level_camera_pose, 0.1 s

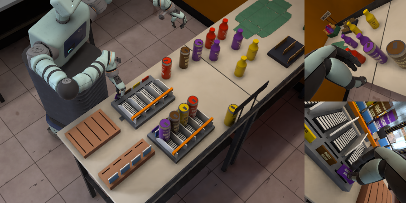R -169 1444 1037, -17 98 -10, 67 4 -74, 0, tips 13 35 104, 18 47 105, 4 46 103. L 139 1299 1377, 0 100 0, -100 0 -6, 23, tips 13 -22 104, 20 -57 105, 5 -57 105. Base. Camera 1511, 0 82 57, 100 0 0
R458861509483598490567504426000t500500500i500500500m500500500 L535825594500600500400500494023t500500500i500500500m500500500 B500500500

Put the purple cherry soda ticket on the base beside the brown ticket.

R458861509486599491567503426000t500513494i499494498m500495497 Lt500501500m499500500
